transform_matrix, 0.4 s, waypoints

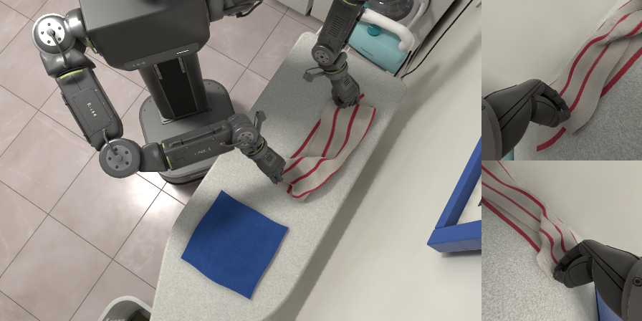R 451 205 906, 1 2 -100, 80 60 2, 0, tips 15 35 103, 18 43 103, 5 38 98, -11 63 102, -23 65 92. L 325 456 906, 1 1 -100, -88 -47 -1, 0, tips 15 -36 103, 17 -44 102, 4 -38 98, -11 -64 102, -24 -66 92. Camera 693 37 2003, -25 8 -96, 31 95 -1
right matrix: -0.596 0.803 0.014 0.451 0.803 0.596 0.019 0.205 0.007 0.023 -1.000 0.906; gripper: 0.000; thumb: 0.015 0.035 0.103; index: 0.018 0.043 0.103; middle: 0.005 0.038 0.098; ring: -0.011 0.063 0.102; little: -0.023 0.065 0.092
left matrix: 0.466 -0.885 0.008 0.325 -0.885 -0.466 0.006 0.456 -0.002 -0.010 -1.000 0.906; gripper: 0.000; thumb: 0.015 -0.036 0.103; index: 0.017 -0.044 0.102; middle: 0.004 -0.038 0.098; ring: -0.011 -0.064 0.102; little: -0.024 -0.066 0.092

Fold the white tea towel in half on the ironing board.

right matrix: -0.596 0.802 0.048 0.461 0.803 0.595 0.037 0.210 0.001 0.061 -0.998 0.938; thumb: 0.016 0.041 0.101; index: 0.017 0.036 0.099; middle: 0.004 0.037 0.097; little: -0.023 0.066 0.092
left matrix: 0.377 -0.926 -0.005 0.323 -0.926 -0.377 -0.001 0.469 -0.001 0.005 -1.000 0.938; thumb: 0.016 -0.041 0.101; index: 0.017 -0.037 0.099; middle: 0.004 -0.037 0.097; little: -0.023 -0.067 0.092
